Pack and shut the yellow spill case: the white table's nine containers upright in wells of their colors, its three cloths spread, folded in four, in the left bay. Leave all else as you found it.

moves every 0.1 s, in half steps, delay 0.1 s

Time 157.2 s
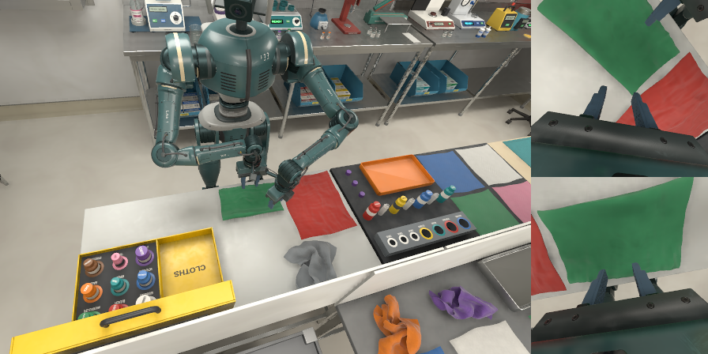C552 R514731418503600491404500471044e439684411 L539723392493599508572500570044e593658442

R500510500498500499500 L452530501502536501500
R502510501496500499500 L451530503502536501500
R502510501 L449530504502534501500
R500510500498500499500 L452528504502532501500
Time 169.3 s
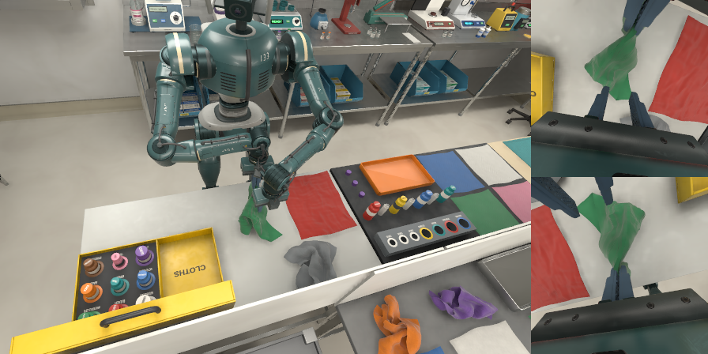C552 R518711403504599486402500479002e443665398 L529708377496599513593499536036e575650430

L558478497497464500500e550490519
L558482499497464500500e550492521
L556484503498462499500e546490520
L548488509498462499500
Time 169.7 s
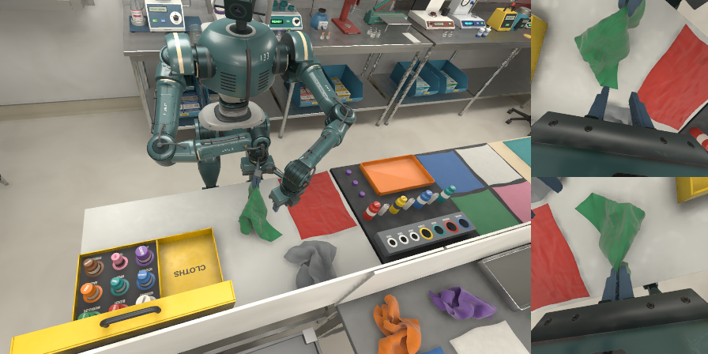C552 R519711403504599486402500479002e443665398 L542704377493599509580500560036e585647434

R501498498 L538494511498464499500
R499494489 L531498513498464499500
R497490476500498500500 L528502516501464498500
R495484459500494500500 L527502520501464498500
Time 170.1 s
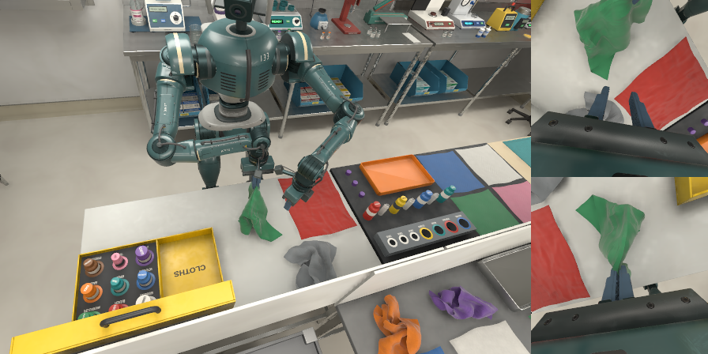C552 R519710402503599486402500478002e443665398 L549702379492599506563500577036e594647439

R494478448499494502500 L526502522500464500500
R493478444499494502500 L527504520500462500500
R494482442500494500500 L527504520500462500500
R495488441500494500500 L526504522500464500500
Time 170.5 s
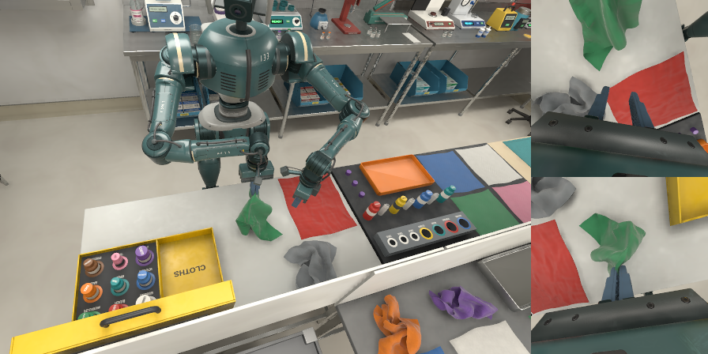C552 R517705390503599485403500474002e441661396 L556703384490599504536500593036e601648445

R496496439498494499500 L526504522500464500500
R499506439e498486496 L527504520501464498500
R501514440496498499500 L527502520501464498500
R503522444 L527504520500464500500
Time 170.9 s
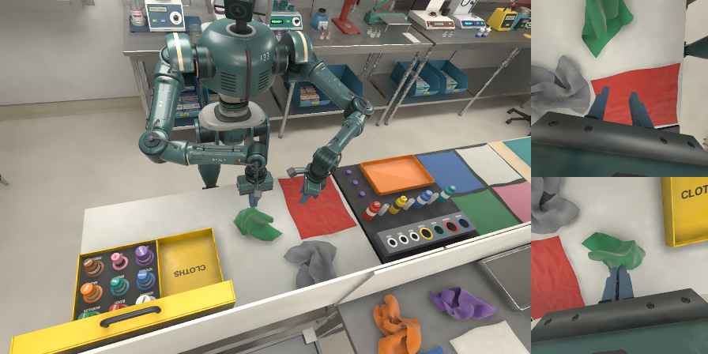C552 R517705377505599485404500471002e440658395 L562703389490599501509499600036e607649451

R503530447496500499500 L526504522500464500500
R504534449496500499500 L520502517500472500500
R506536450496500499500 L512500510500482500500
R506538453 L506500505500492500500
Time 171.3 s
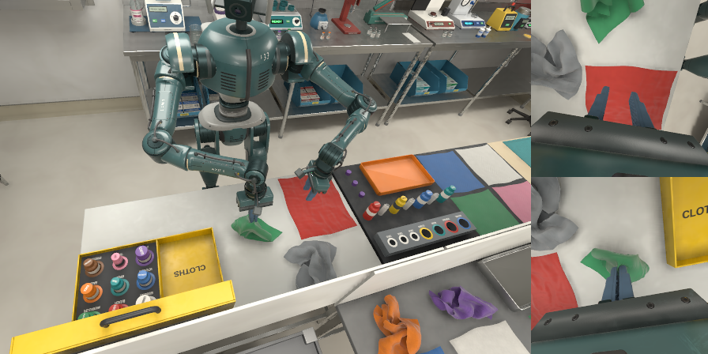C552 R517712365505598482404500471002e442658396 L567704393490599499486500599036e612650457

R503542456
R504544459498500499500
R504546461
R504548464
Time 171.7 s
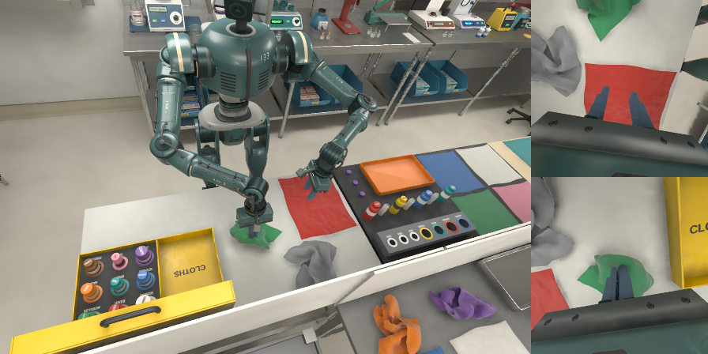C552 R518721355505598481404500471002e447661397 L567704393490599499484500599036e612650458

R506550465
R507550467
R505550470
R504538477
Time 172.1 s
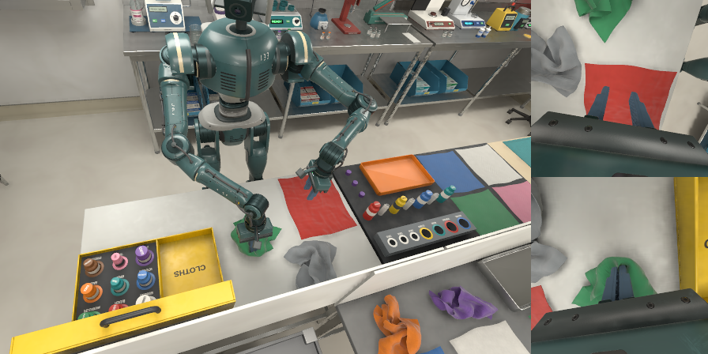C552 R519732348505598481404500471002e454664399 L567704393490599499484500599036e612650458

R503524484
R502512491
hold
hold
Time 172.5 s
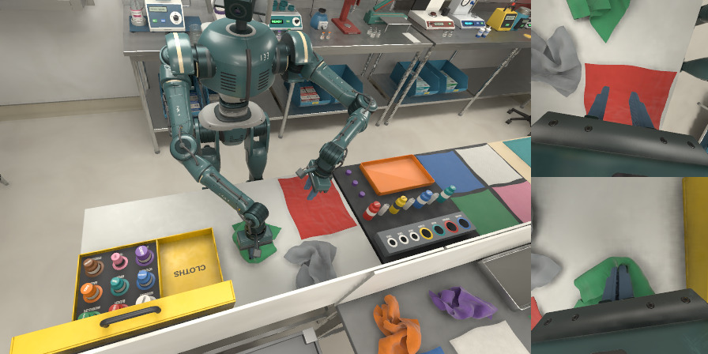C552 R520736345506598481404500471002e459665401 L567704393490599499484500599036e612650458

hold
hold
R500500500500500500534
hold
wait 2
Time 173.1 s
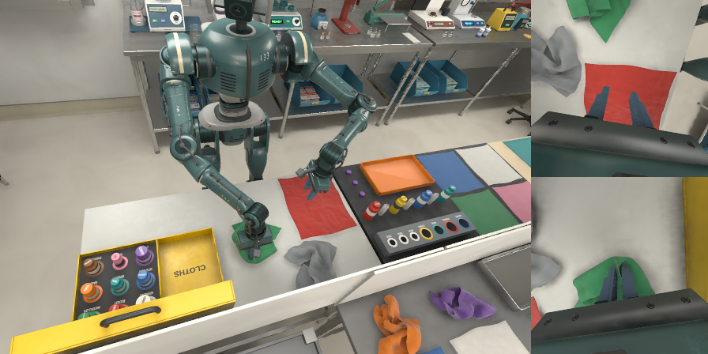C552 R520736345506598481404500471010e459665401 L567704393490599499484500599036e612650458

hold
hold
hold
hold
R500486500 L497504495501496498500
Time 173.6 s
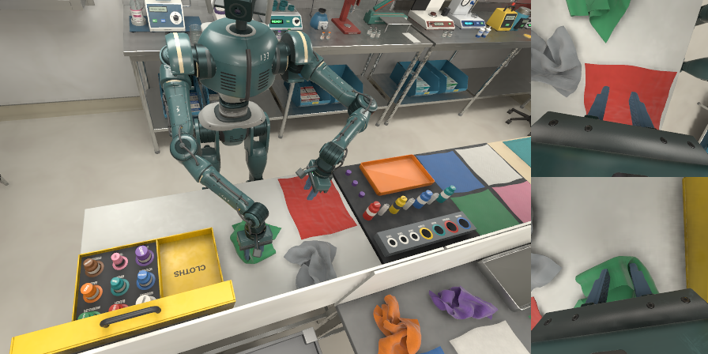C552 R520736345506598481404500471036e459665401 L567704393490599499484500599036e612650458

R498470499 L493506489500492497500
R496452499e477476483 L490508484500488497500
R493442505503498500500 L487510481500484500500
R491452511504490501500 L486512480500482500500e486500483
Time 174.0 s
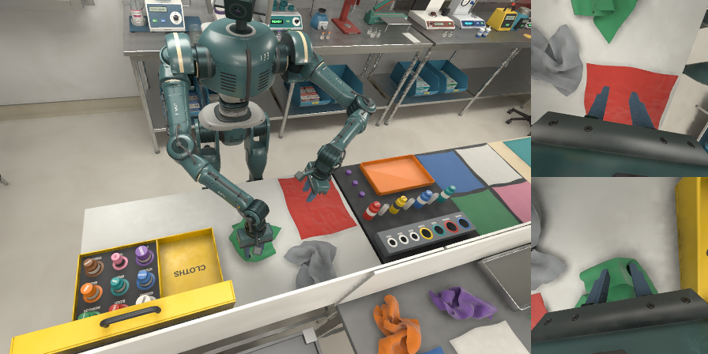C552 R520730345506598480404500471036e457663399 L566705391491600498479500598036e610651456

R491470514503480503500 L486512480500484497500
R490482515505474504500 L487510478500484497500
R487486515506472502500 L486512480500484497500
R484484518506470502500 L488512480500482497500
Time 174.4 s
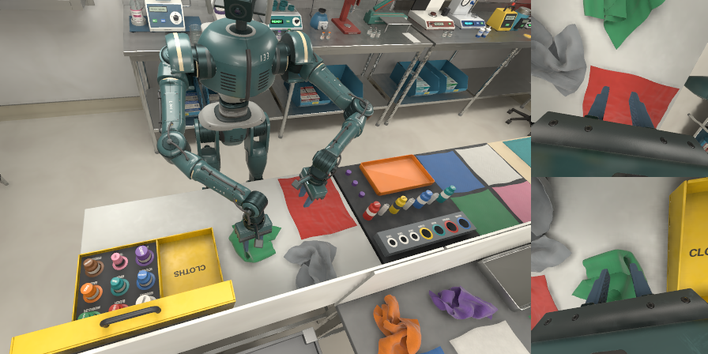C552 R517723347506599484409499459036e451660397 L563708387492600498466500594036e607651451

R482484521506470505500 L486512480501482498500
R483484523506470505500 L486512480501484498500
R483484523505470504500 L487512478500484497500
R483484523505470504500 L487510478498484499500
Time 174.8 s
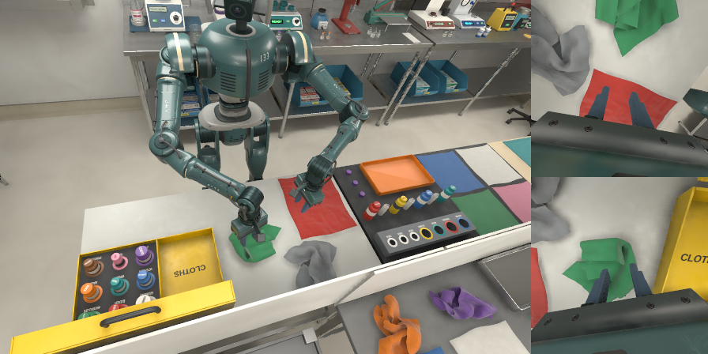C552 R514719352506599489420499440036e446658396 L560710382494600498454499589036e602653447

R482484521507470504500 L486510480498484499500
R481484523507470504500 L486512480500482497500
R482484521505472504500 L487512481500482497500
R486486517503478503500 L490508484501488498500
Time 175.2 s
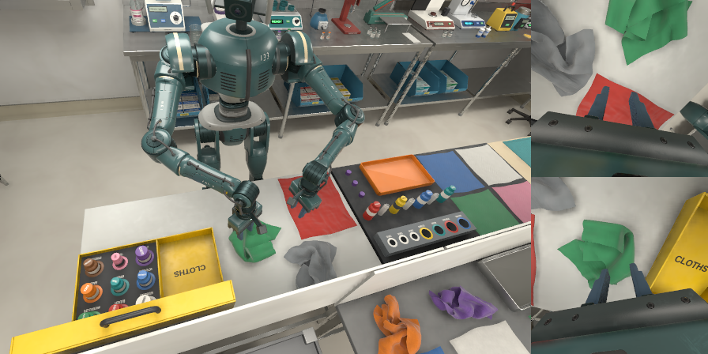C552 R511716356506600494434499425036e441657395 L558712378495600497445500583036e597654444

R492490512503486503500 L493504489500492500500
L497502495
R499500502502498501500
hold
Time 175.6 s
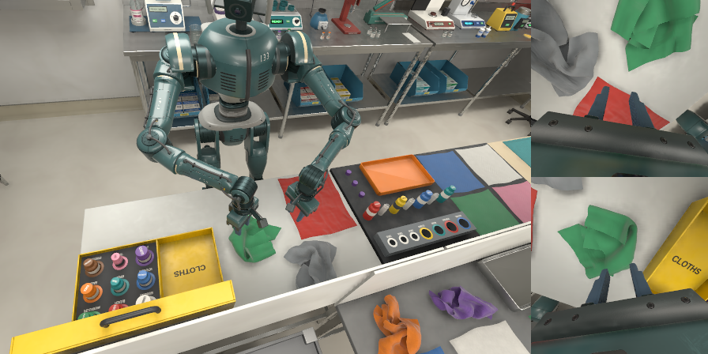C552 R508714360504600497446500416036e439656395 L556714375496600497438500578036e595654442

hold
R498502506500494500494 L498504499500506500496
R496506515500484500500 L494510498501514498500
R491510523500476500500e482498500 L487518497501522498500
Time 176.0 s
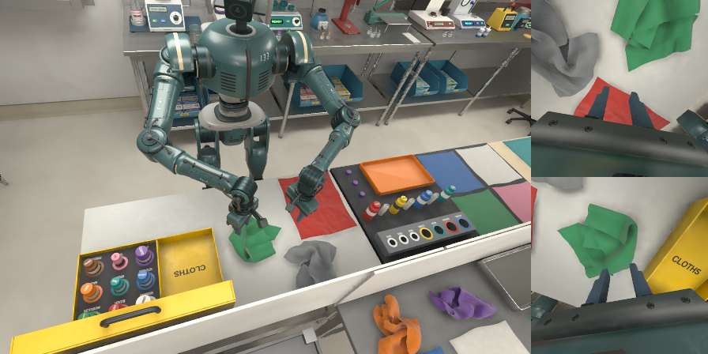C552 R508714360504600498447500415036e439656395 L556714375496600497439500579033e594655442

R487512528500470503500 L483520496501528498500
R486512532500466503500 L483522496500532500500
R484514534502466501500 L484522494500532500500
R486512532502466501500 L483524496501532498500
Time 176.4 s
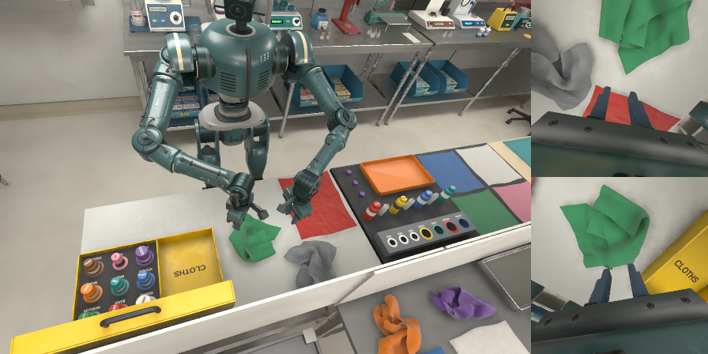C552 R505716366503600498467499406030e435656395 L552719374497600498456500590032e591656440

R486512532500466503500 L483524496500532497500
R488514529500466503500 L484522494498530499500
R489514525500468503500 L484522494500530500500
R491512523502468501500 L484522494501530498500
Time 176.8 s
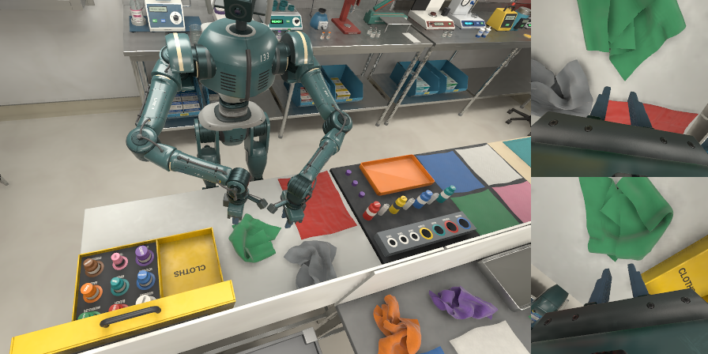C552 R502719373502600499492499400030e430658396 L549724373498600499478501598032e587658438

R492516522502466501500 L483522496501532498500
R492526522502466501500 L483522496501532498500
R493538523500466500500 L484524494500530500500e479500490
R494544519500466500500 L484522494500530500500
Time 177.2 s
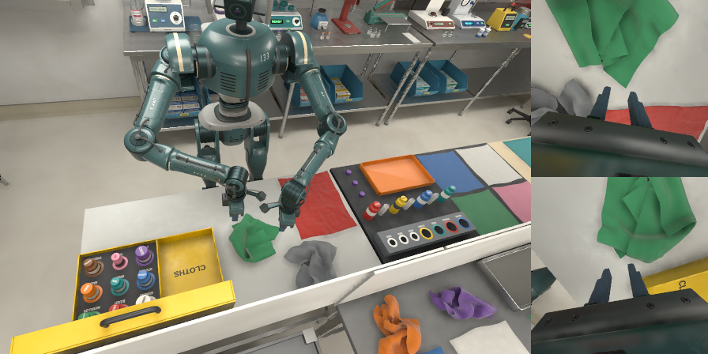C552 R501723378500600500517500401030e428659397 L545729372499600500502500600032e582659436

R498544512500468500500 L485520496500530497500
R501534508500476500500 L487516497500524497500
R500522506500484500500 L491512498500514500500
L496506499500508500500
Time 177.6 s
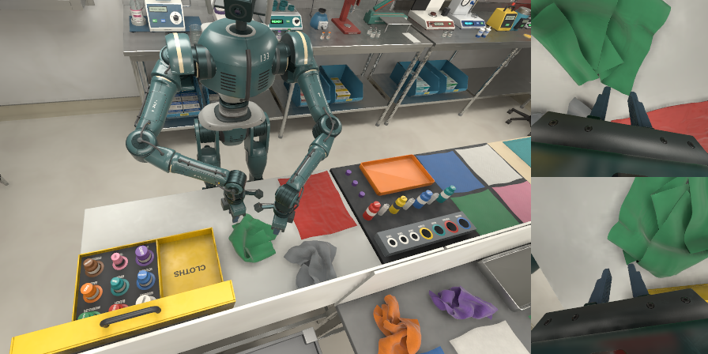C552 R500732381500600500539500408030e428662398 L542733371501600500523500597032e577660435

R501502498500498500500
R501500498
hold
R500500500500500500496 L500500500500498500496
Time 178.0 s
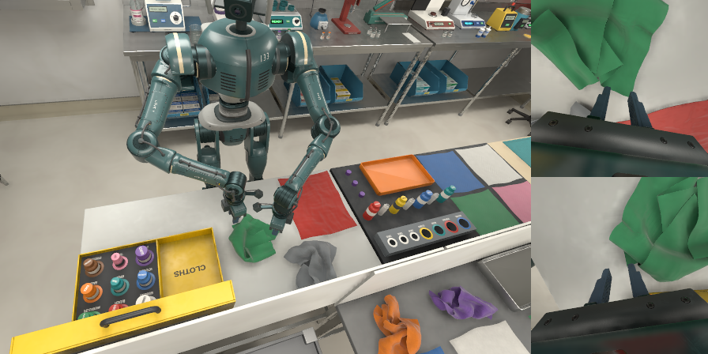C552 R500733381500600500542500409030e429663398 L541734371501600500526500596032e576660434

R500504500 L500502500
R502510501 L500504500
R502518501 L500506500
R503524500 L500508503
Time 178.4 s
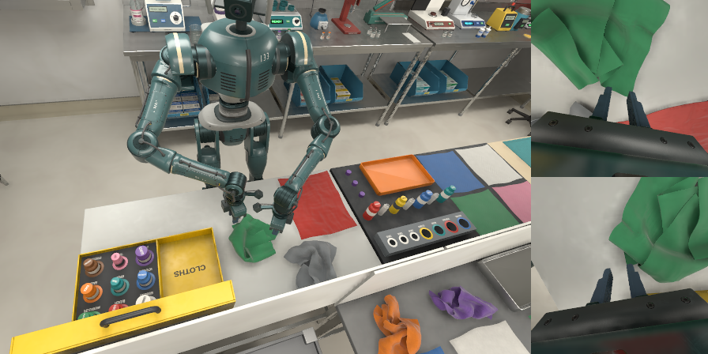C552 R500734381500600500542500409026e429663398 L542734371501600500525500597028e576660434

R503526500 L500510503
R503522497 L502510501
R505514488e513498498 L500510500499500502500
R510508482 L499510502
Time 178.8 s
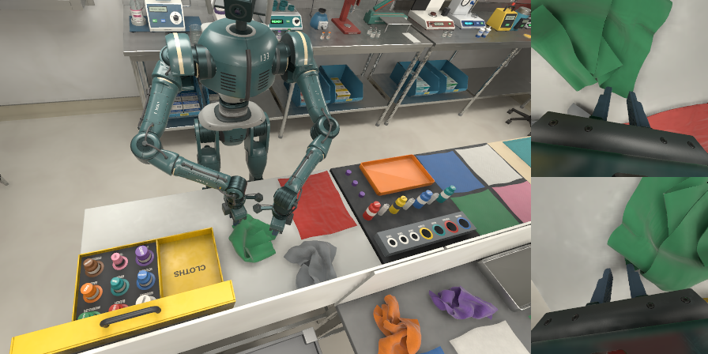C552 R501739381500600500542500409026e431665399 L542736371501600500525500597028e576661435

R512504479 L500510503
R512502479 L500510503
R511498478 L499508502
R511498478 L499508502
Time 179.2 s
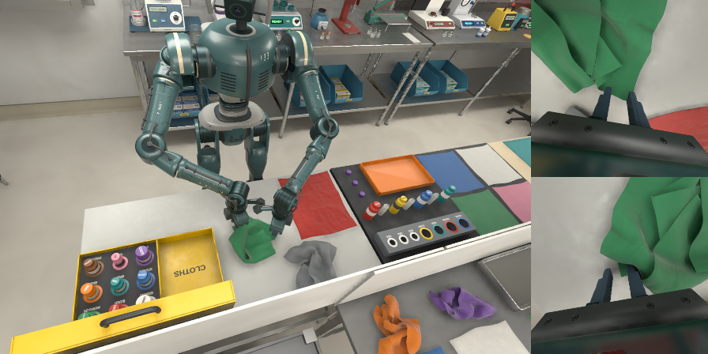C552 R503741377500600500542500409026e434665399 L542738372500600500525500597028e576662435

R507500482 L502508501
R505500488
L500502500
R501500498
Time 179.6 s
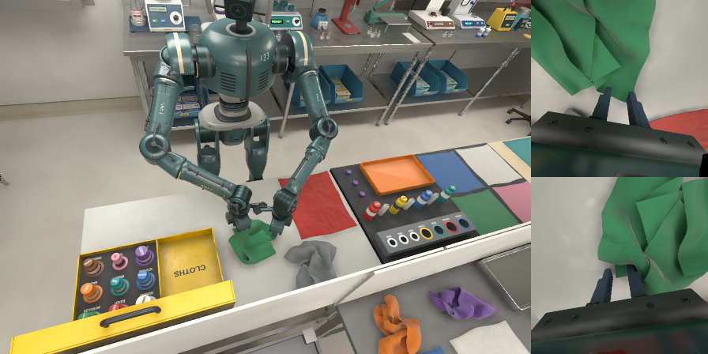C552 R504740373500600500542500409026e437665398 L542740372500600500525500597028e575663435

hold
hold
R501500496500504500497
R501500490500506500500
